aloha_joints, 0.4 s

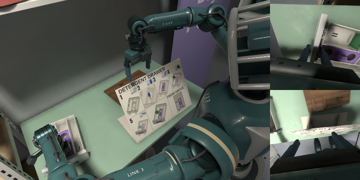R joints 133 -6 -112 65 -41 89 -118, 433 78 322, 0 0 -100, 0 -100 0, 110. L joints 108 70 -122 77 99 -76 78, 460 518 64, 0 1 -100, 96 -28 0, 34. Torso joints 390. Base. Camera 8 482 761, 55 -48 -69, -69 -72 -5
[1.877, 1.230, -2.133, 1.346, 1.722, -1.331, 1.361, 0.31, 2.320, -0.101, -1.947, 1.129, -0.714, 1.562, -2.065, 1.00, 0.390, 0.000, 0.000, 0.000]

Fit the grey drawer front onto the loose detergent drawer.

[1.922, 1.236, -2.105, 1.351, 1.715, -1.403, 1.364, 0.64, 2.320, -0.101, -1.947, 1.130, -0.714, 1.561, -2.065, 1.00, 0.390, 0.000, 0.000, 0.000]
